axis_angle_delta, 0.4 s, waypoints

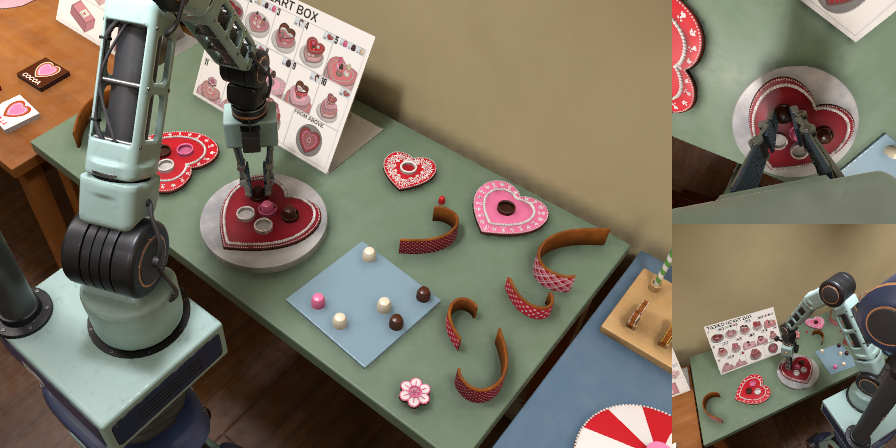R 421 153 62, -1 0 -100, 70 -71 -1, 24. Base. Camera -253 -627 1074, 51 44 -74, 65 -76 -1

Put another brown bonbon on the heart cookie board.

position: 0.0 0.0 -0.1; gripper: 3.3
base: 0.0 0.0 0.0
